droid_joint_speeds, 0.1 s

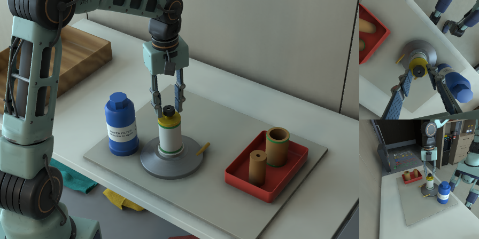R joints 8 19 -14 103 5 60 117, 463 -152 189, -1 1 -100, -63 78 1, 42. Torso joints 367. Base. Camera -664 -538 1116, 74 23 -63, 27 -96 -4

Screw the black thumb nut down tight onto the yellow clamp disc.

[0.28, -0.02, 0.35, 0.01, -0.14, -0.03, -2.13, 0.70, 0.000, 0.000, 0.000, 0.00]
